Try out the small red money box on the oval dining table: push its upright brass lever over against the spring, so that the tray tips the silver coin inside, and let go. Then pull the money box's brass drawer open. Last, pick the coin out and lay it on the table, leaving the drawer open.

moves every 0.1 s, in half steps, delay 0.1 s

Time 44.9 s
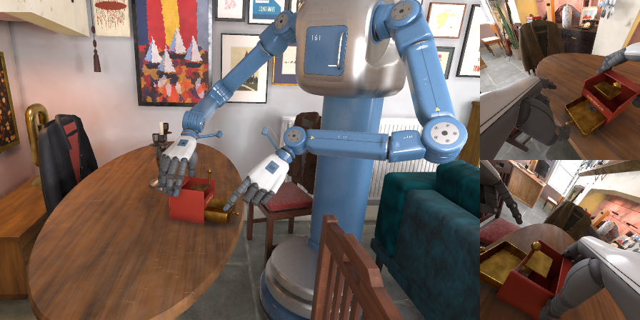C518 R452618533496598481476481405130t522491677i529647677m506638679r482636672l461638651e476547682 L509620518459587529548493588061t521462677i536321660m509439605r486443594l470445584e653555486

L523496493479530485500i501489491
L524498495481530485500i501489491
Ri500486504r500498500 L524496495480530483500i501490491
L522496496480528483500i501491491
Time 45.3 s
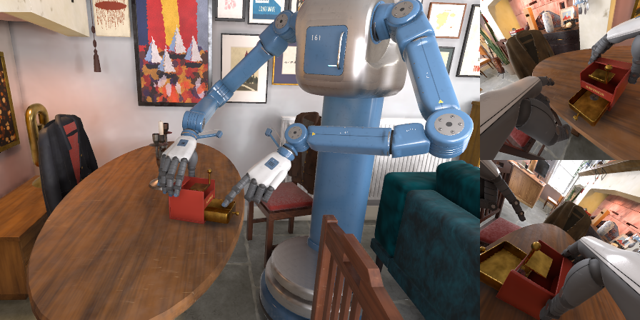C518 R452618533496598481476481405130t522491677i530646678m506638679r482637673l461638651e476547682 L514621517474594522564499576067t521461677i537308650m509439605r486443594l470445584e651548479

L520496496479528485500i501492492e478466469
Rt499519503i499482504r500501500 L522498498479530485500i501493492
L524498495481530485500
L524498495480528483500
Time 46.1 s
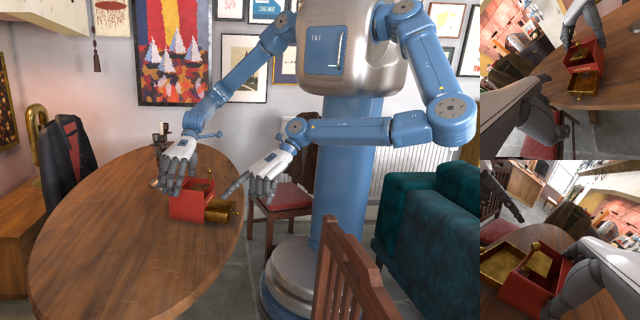C518 R452618533496598481476481405132t521489677i530647677m506638679r482637672l461638651e476547682 L525621514500600498590501544073t521461677i538297638m509439605r486443594l470445584e645537469

L525500499480528483500
Rt500522504r500501500 L520500498480528483500
L518500499480528483500
L510498499481530485500
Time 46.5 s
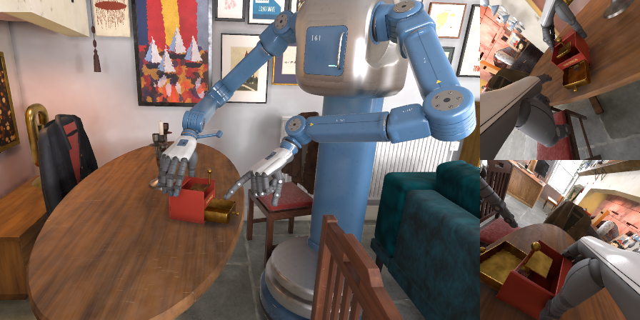C518 R452618533496598481476481405131t522490677i530647677m506638679r482637672l461638651e476547682 L529621513509598483597496525073t521461677i538297638m509439605r486443594l470445584e641532466

Ri500483504r500499500 L501496498479530485500
L493496498479528485500
L485496498479528485500e441476497
L476494497481528485500
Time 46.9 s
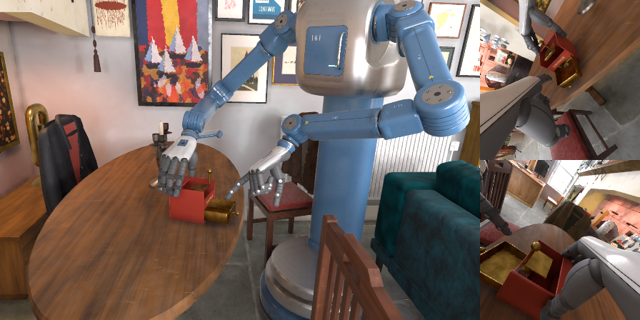C518 R452618533496598481476481405128t522492677i530645678m506638679r482637672l461638651e476548682 L529621511513593466599488506073t521461677i538297638m509439605r486443594l470445584e634528464

L470494498480528483500
L471494500480528483500
L470494498479528485500
L472496498481526487500
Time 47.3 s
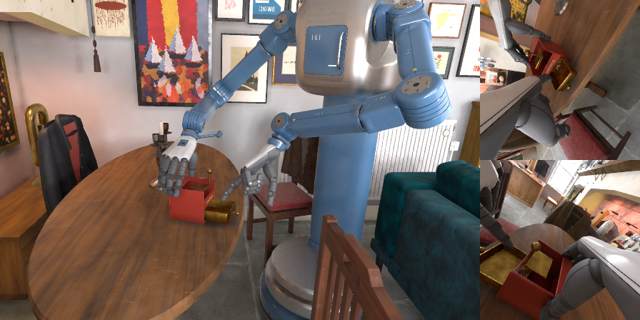C518 R452618533496598481476481405128t522492677i530645678m506638679r482636672l461638651e476547682 L523620510515585450596476488073t521461677i538297638m509439605r486443594l470445584e621523464

L475496499482524489500
L483494499487518491500
L491496498492512494500
L496496499
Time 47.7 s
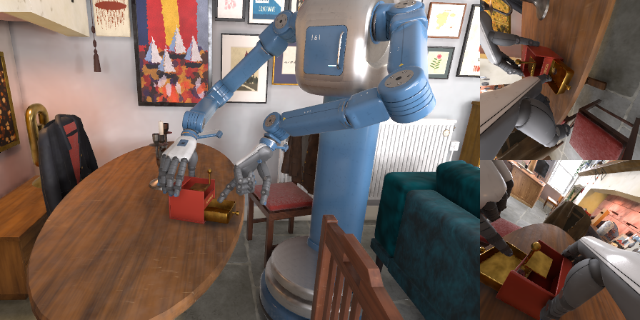C518 R452618533496598481476481405128t522492677i530645678m506638679r482636672l461638651e476547682 L518619509513577438591466477073t521461677i538297638m509439605r486443594l470445584e611520466

L500498500
Le496496499
hold
hold
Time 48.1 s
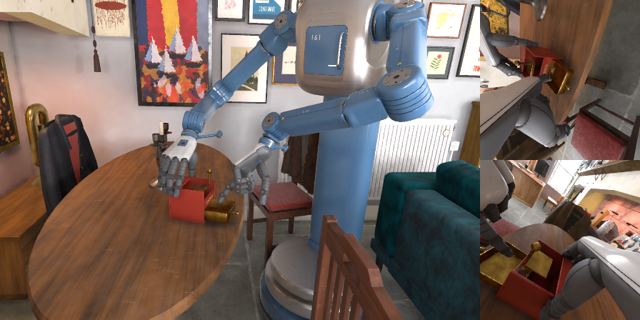C518 R452618533496598481476481405128t522492677i530645678m506638679r482636672l461638651e476547682 L518619508513577437591466476073t521461677i538297638m509439605r486443594l470445584e609519466

L495506504
L487516504
L477528507
L471534507
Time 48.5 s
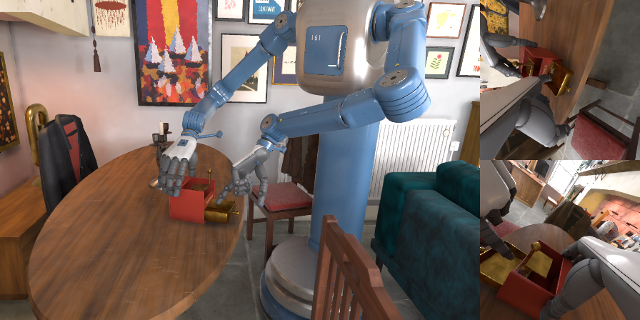C518 R452618533496598481476481405128t522492677i530645678m506638679r482636672l461638651e476547682 L516622509513577438591466476073t521461677i538297638m509439605r486443594l470445584e608520467

L469534509
L471528508
L479522506501500502500e476510518
L485516505
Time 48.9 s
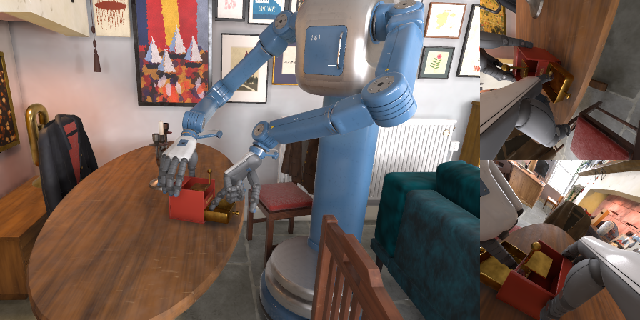C518 R452618533496598481476481405128t522492677i530645678m506638679r482636672l461638651e476547682 L509628511514577437591465477073t521461677i538297638m509439605r486443594l470445584e602524472

L490512503
L494508502
L498504501
hold
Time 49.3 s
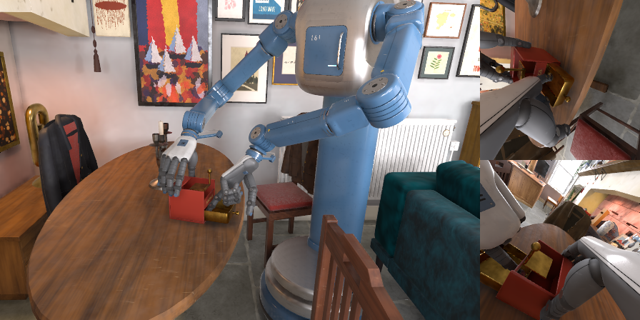C518 R452618533496598481476481405128t522492677i530645678m506638679r482636672l461638651e476547682 L507631511513577438591465477073t521461677i538297638m509439605r486443594l470445584e600526474

Li500499499
hold
L504498501
L513496500499500498500
L520494498499500496500
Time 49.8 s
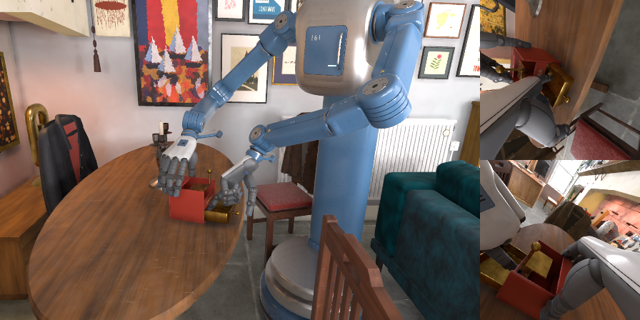C518 R452618533496598481476481405128t522492677i530645678m506638679r482636672l461638651e476547682 L507631511513577438591466477073t521461677i538296637m509439605r486443594l470445584e600526474

L530492497498500494500
L534490496498500492500
L538490495498500492500i500501501
L536490496498498492500
